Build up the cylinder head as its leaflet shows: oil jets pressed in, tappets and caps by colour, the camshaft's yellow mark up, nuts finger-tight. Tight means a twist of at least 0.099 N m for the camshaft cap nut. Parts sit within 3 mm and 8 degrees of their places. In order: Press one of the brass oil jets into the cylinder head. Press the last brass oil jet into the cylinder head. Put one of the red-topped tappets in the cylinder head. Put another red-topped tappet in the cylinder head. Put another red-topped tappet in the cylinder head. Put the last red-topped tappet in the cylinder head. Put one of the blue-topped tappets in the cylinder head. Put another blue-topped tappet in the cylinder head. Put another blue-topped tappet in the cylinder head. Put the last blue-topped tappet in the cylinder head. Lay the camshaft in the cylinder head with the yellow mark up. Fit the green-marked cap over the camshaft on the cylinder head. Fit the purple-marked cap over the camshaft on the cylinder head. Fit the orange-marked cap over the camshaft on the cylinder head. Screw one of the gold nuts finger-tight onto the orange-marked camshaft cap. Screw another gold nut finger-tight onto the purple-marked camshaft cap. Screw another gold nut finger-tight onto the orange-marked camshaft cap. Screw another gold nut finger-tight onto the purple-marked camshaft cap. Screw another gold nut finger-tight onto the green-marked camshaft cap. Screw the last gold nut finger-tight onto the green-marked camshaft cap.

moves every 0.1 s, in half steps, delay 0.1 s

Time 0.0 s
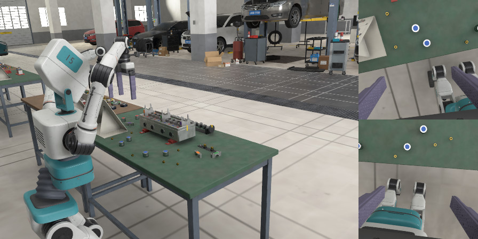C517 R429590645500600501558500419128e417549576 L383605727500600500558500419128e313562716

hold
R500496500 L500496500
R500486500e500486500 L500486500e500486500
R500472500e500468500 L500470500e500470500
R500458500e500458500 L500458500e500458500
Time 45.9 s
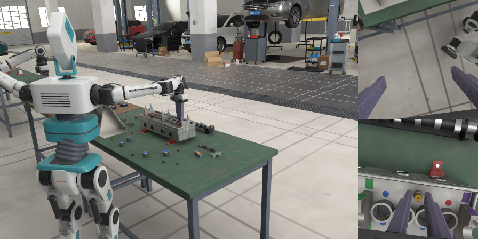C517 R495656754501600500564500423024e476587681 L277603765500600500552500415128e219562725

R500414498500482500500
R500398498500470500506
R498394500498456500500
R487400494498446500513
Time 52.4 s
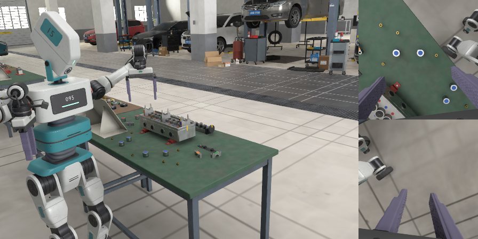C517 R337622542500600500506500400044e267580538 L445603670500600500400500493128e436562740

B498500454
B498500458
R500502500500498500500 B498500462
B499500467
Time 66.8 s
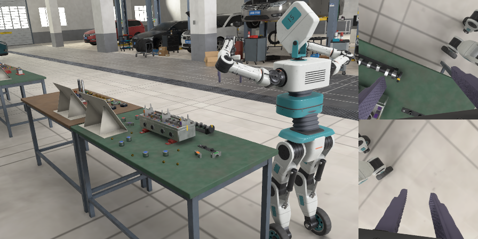C517 R729622848500600500532500595044e795580824 L580603770500600500595500468128e561562702

hold
hold
B503500503
B510500510
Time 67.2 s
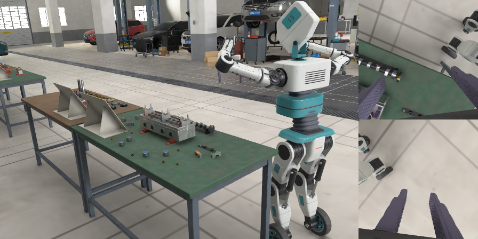C517 R728622848500600500532500595044e795580825 L580603770500600500595500468128e561562702

B519500519
B529501529
L498502502 B538501538
R496500501 B546502547
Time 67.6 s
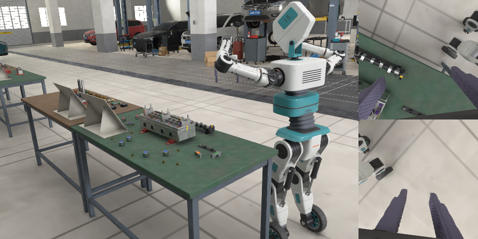C517 R713622861500600500524500597044e782580843 L572603771500600500597500476128e558562702

B553503554
B559503559
B563503563
L498500500 B565504566
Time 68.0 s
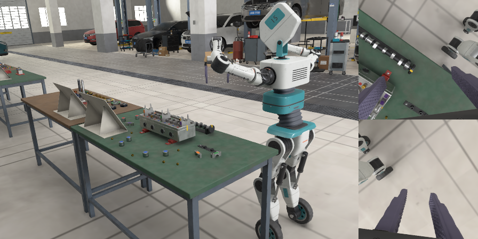C517 R677622884500600500506500600044e747580879 L554603771500600500600500494128e553562700

L498500498 B567505568
B567505569
R498500500 B566504568
B564504565
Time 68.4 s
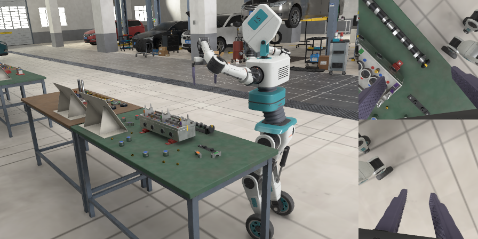C517 R624622905500600500483501598044e700580913 L531603765500600500599500517128e547563697

B560503560
B554503555
B548502549
B540502542
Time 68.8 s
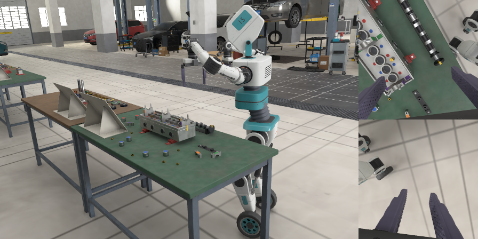C517 R588622911501600500468501595044e656580932 L517603759500600500595500531128e543563694

L502500500 B532501533
B523501523
L502498500 B514500514
R506500501 L502498502
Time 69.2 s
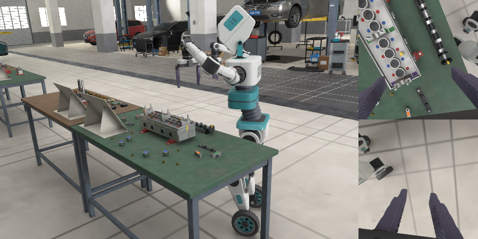C517 R570622912501600500461501592044e635580938 L510603755500600500592500539128e541562692

B501500506
B503500514
B506500524
R494500499 L496502497 B509500533
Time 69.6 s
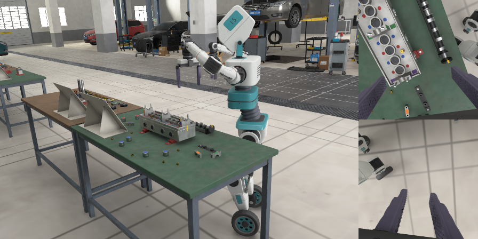C517 R565622910500600500457500590044e629580940 L511603752500600500591500542128e544562689

B511500541
B513500548
B514501555
R498500500 B516501562
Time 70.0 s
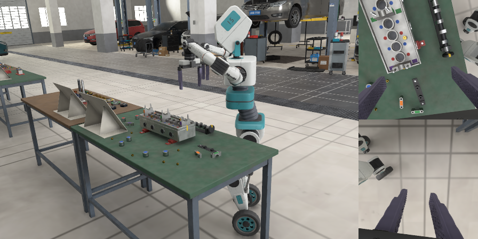C517 R545622903500600500445500583044e604580941 L514603738500600500584500555128e556562681

R498500498 L500500498 B517501568
B518501572
B519501575
B520501578
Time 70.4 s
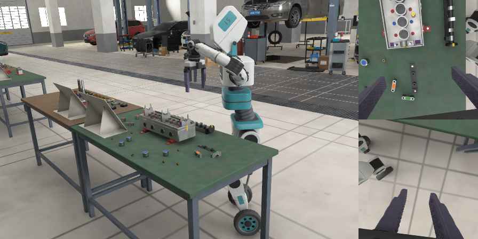C517 R517622887500600500428500570044e566580937 L523603719500600500570500572128e576563673

B521502580
B521502581
L502502498 B520502580
B520501579
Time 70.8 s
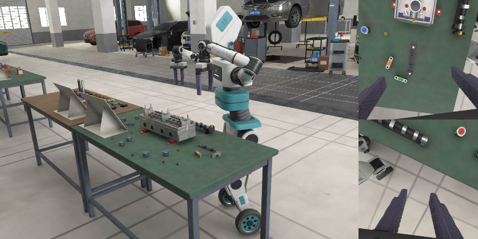C517 R490622861501600500413501550044e526580922 L537603701500600500550500587128e600563669

B519501577
B519501573
B518501568
L500500500 B516501563
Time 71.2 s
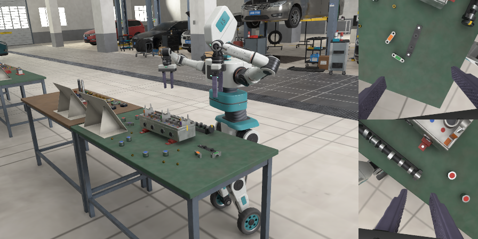C517 R470622830501600500404501527044e493580901 L556603686500600500527500596128e622563670

B514501557
B513501551
L498498500 B511501543
L498500500 B509500535
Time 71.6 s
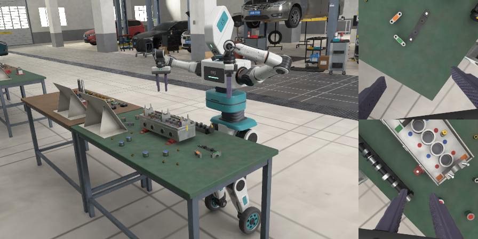C517 R462622809500600500401500512044e473580881 L568603679500600500513500599128e637563674

L500500502 B506500526
B504500517
R501500504 L498500502 B502500508
L498500500
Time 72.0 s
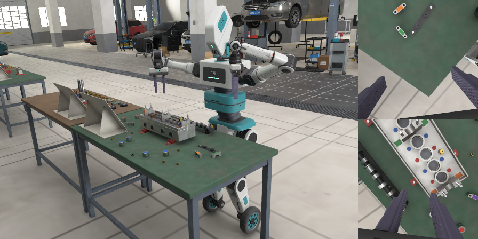C517 R461622804500600500400500508044e467580874 L572603678500600500508500600128e642562676

hold
hold
hold
R488508512
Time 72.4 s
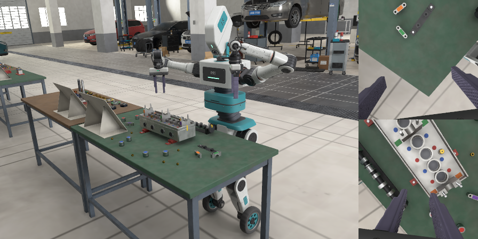C517 R461622804500600500400500508044e467580874 L572603678500600500508500600128e642562676

R473520531
R457532548
R443540562500500500506
R435544570
